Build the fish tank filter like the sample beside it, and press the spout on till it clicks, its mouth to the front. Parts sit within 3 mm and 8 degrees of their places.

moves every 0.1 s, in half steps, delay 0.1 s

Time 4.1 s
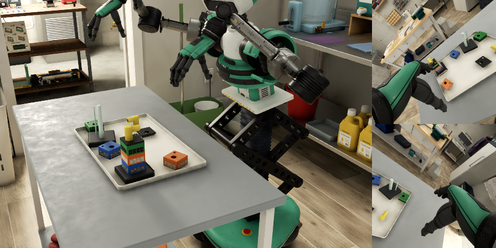C524 R427588649500600500410500457096t515488623i521606624m504606625r487607622l472604602e459588730 L503605569501600500591499542096t515512623i521394624m504394625r488393622l472396602e591604555

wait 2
Li501500500r500511501l500502501
Li502500500m501500500r500542494l502524507
Li502500500m502500500r502563467l506554496
Lr503550448l507561468
Lr502523457l505538455
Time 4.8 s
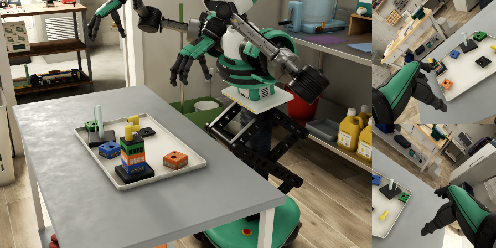C524 R427588649500600500410500457096t515488623i521606624m504606625r487607622l472604602e459588730 L503605569501600500591499542096t515512623i523395624m505394625r488438613l474424609e591604555

Ll501510466
Ll500499484
Li501502501r500499495
R495500511 L490506500501498502500t500494501i501509501m500506500l501500497
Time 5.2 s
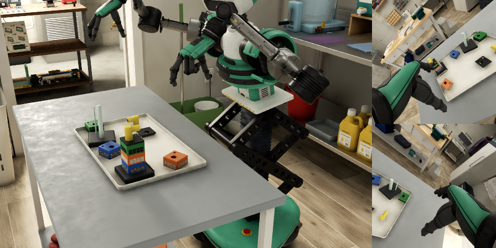C524 R427588649500600500410500457096t515488623i521606624m504606625r487607622l472604602e459588730 L503605569501600500591499542096t515512623i523394624m506394625r490461570l478461563e591604555

R487500527 L476518500504496502500t500489501i500514501m500512500
R475500550 L454534501508492504500t500489501i500512500m500512500
R463500572 L434548501512488506500t500494500i500503500m500510500
R459500579 L421558501513486508500t500494500i500502500
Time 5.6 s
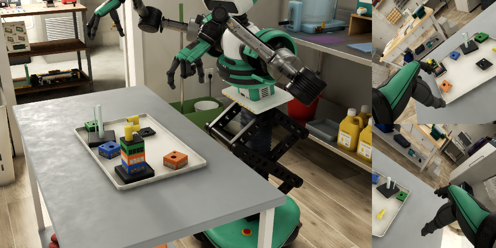C524 R425588654500600500410500457096t515488623i521606624m504606625r487607622l472604602e459589734 L498608569499600503589499545081t515502624i524408626m506404625r490460566l479461560e587606555

R461498578 L416562500514484509500i500503500m500501500l500500499
R470498564 L414562498514484509500t500486501i499509500m500505500r500500498l500500498
R481498541 L414562498513484511500t500496500i500501500m500502500r500500499l500500499
R491500521 L416564500513484511500t500502500i500498500m501500500r500500501l500500501
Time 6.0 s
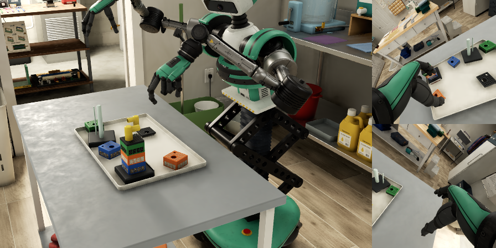C524 R417588670500600500410500457096t515488623i521606624m504606625r487607622l472604602e461591745 L481621570493599513584499554068t515495625i523413626m506410625r490460566l479461559e577614555

R496500508 L416564500514482512500r500500501l500500501
L416566500514482512500m500499500
L416564500511484512500
L416564500511484512500
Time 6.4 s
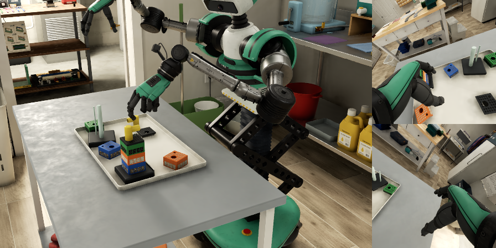C524 R415588673500600500410500457096t515488623i521606624m504606625r487607622l472604602e461591747 L463634570484596521577499564070t515496625i524411626m507410625r490460566l479461560e566622557

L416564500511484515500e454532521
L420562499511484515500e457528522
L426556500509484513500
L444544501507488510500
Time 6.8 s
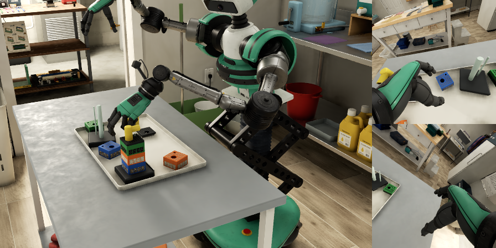C524 R415588673500600500410500457096t515488623i521606624m504606625r487607622l472604602e461591747 L446647571474593527570499571071t515496625i524411626m506410625r490460566l478461560e556628562

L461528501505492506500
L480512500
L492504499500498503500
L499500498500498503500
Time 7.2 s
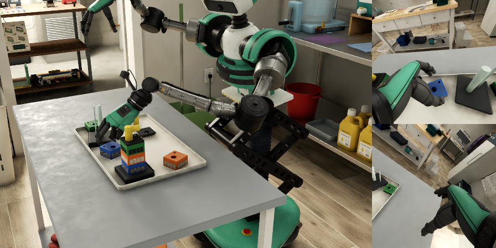C524 R415588673500600500410500457096t515488623i521606624m504606625r487607622l472604602e461591747 L436654571468590529566499576071t515496625i524411626m506410625r490460566l478461560e550632566

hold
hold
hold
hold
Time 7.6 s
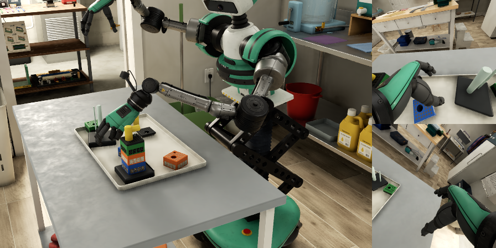C524 R415588673500600500410500457096t515488623i521606624m504606625r487607622l472604602e461591747 L436654571467590528565500576071t515496625i524411626m506410625r490460566l478461560e550632566

L504498499
L519498499
L536498496
L556500492500498500500
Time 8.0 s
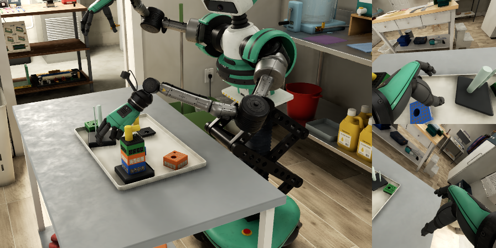C524 R415588673500600500410500457096t515488623i521606624m504606625r487607622l472604602e461591747 L437654571467590528565500576071t515496625i524411626m506410625r490460566l478461560e552632565

L566500492
L554500493
L535500497
L516500498
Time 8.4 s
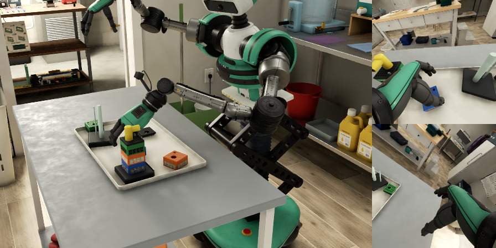C524 R416588672500600500410500457096t515488623i521606624m504606625r487607622l472604602e461591747 L449654569467590528564500577071t515496625i524411626m506410625r490460566l478461560e563632561

hold
L502498499
hold
hold
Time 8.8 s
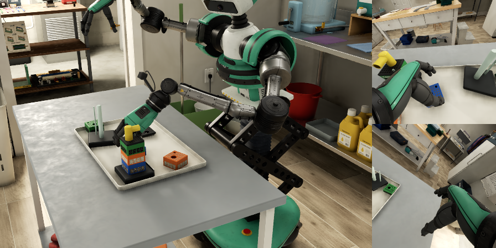C524 R415588673500600500410500457096t515488623i521606624m504606625r487607622l472604602e461591747 L451654569467590528564500577071t515496625i524411626m506410625r490460566l478461560e565631561

hold
L512502499504500505500t500498500i500501500m500501500
L522504496508500511500t500494500i500502500m500503500
L531514495511500515500t500499500i500501500m500501500
L530522493511500515500t500491500i500504500m500505500r500500499l500500499
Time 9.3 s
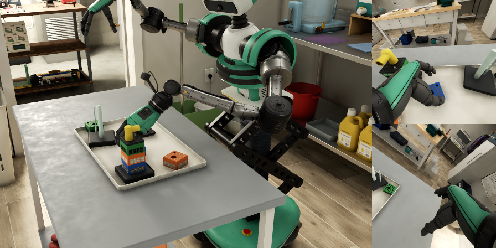C524 R415589673500600500410500457096t515488623i521606624m504606625r487607622l472604602e461591747 L453655568464588530564500577068t515494625i523412626m506411625r490460566l478461560e569631560

L519534496507500510500t500502500i500499500m500499500r500499500l501500500e540494498
L507540500i500499500m500499500r500499500
L500538500r500500501
L500532500502500499500
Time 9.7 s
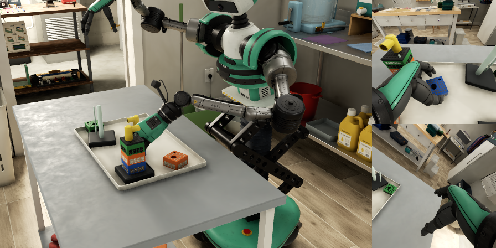C524 R416588673500600500410500457096t515488623i521606624m504606625r487607622l472604602e461591747 L457662568458584535564500577066t515494625i524412626m506412625r490459566l479461560e578631560

L500516500
L501506502
hold
hold
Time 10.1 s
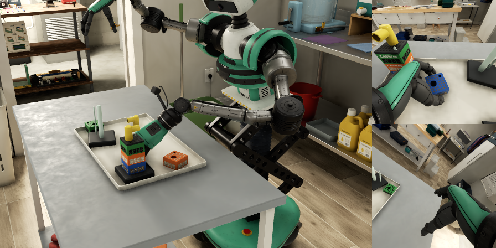C524 R415588673500600500410500457096t515488623i521606624m504606625r487607622l472604602e461591747 L457665568458583535564500577068t515495625i524412626m506412625r490460566l479461560e578632560

Lt500498500i500502500m500503500
Lt500496500i500504500m500505500
Lm500505500
Lt500496500i500504500m500505500
Lt500496500i500504500m500505500
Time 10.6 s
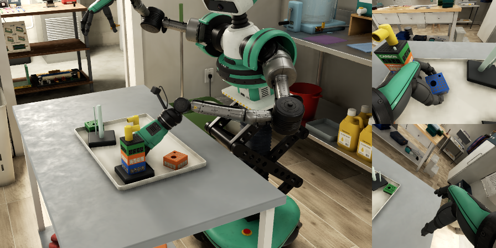C524 R415588673500600500410500457096t515488623i521606624m504606625r487607622l472604602e461591747 L457665568458584535564500577060t515491625i523415626m506417625r490460566l479461560e578632560

Lt500496500i500504500m500505500
Lt500496500i500505500m500505500
Lt500501500i500505500m501500500
Li500505500m500499500
Lt500490499i500504499m500505498r500500499l500500499
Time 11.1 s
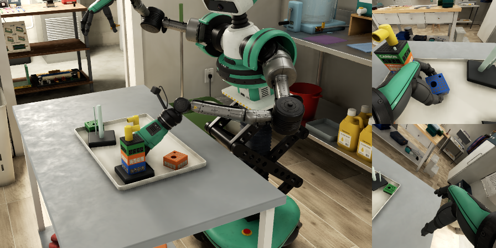C524 R415588673500600500410500457096t515488623i521606624m504606625r487607622l472604602e461591747 L457665568458584535564500577054t515490625i524421626m506420626r490460566l479461560e578632560

Lt501477497i499508499m499511498r500500497l500500498
Lt502468494i499512498m500514497l500500497
L500496500t502470494i499513498m500514497r500500497
L500478500500504500500t502470494i499516498m500516496r500500497l501499497
L498456501500508500500r500500497
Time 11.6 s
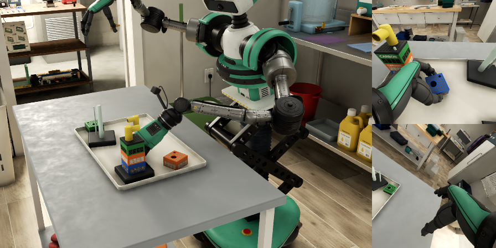C524 R415588673500600500410500457096t515488623i521606624m504606625r487607622l472604602e461591747 L457665568458584535564500577050t515487624i524422625m506422625r490460563l479461557e578632560

L488434504500520500500r500500497l501499498
L474422512500532500500t503469493r500500497l500500498
L452416523501538502500
L435418533501538502500r500499497l500500498
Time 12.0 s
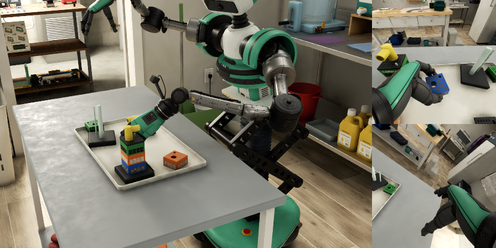C524 R416588673500600500410500457096t515488623i521606624m504606625r487607622l472604602e461591747 L453651570465584542576499565050t515487625i524422626m507422625r490460559l479460554e570629559

L425422540500536500500
L423422541498536501500
L428426540498534501500i498515497r499499499l500499499
L437434536500530500500
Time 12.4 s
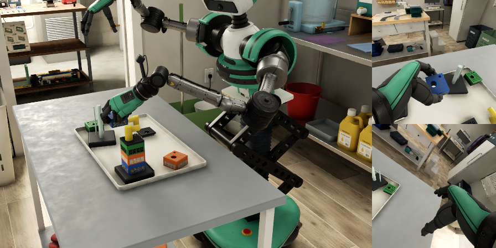C524 R415589672500600500410500457096t515488623i521606624m504606625r487607622l472604602e461591747 L440637577475583549589499545050t515487624i524422626m507422625r490459557l479460552e554627563

L454452526500522500500
L472470516501514502500r500498499l500499499
L488486507
hold
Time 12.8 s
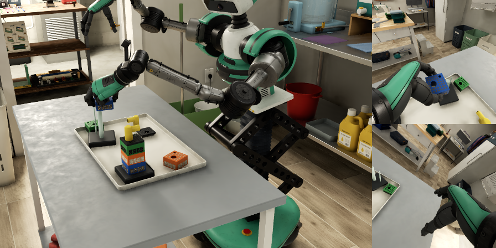C524 R415589673500600500410500457096t515488623i521606624m504606625r487607622l472604602e461591747 L430626583485583554596499529050t515487624i523422626m507422625r490458556l478458551e538621569

L500496500498500501500
hold
hold
hold
